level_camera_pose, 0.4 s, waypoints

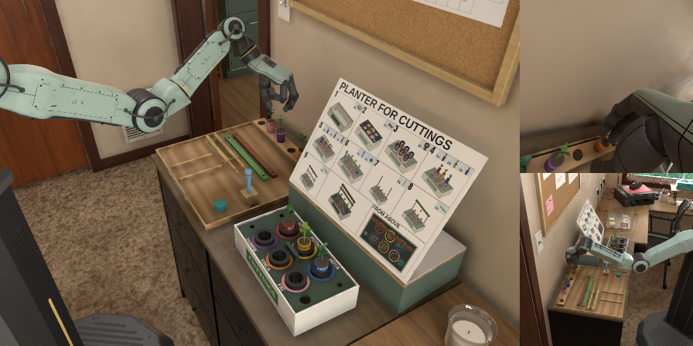R 43 655 1225, 5 100 -3, 95 -5 -32, 37, tips 19 28 149, 31 84 150, 8 84 150, -13 49 80. Base. Camera 1604, -1 60 80, 100 2 0
R511664556505600497595495468037t500500500i500500500m500500500r500500500 B500500500

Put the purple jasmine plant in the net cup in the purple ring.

R512677567505600498595494470037i500499500r500500499
